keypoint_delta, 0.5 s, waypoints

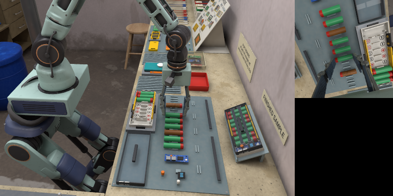R 95 581 764, 0 100 -1, -100 0 10, 64. Camera 1421, 0 57 82, 100 1 0

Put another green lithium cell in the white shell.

R490461505491501501509501499
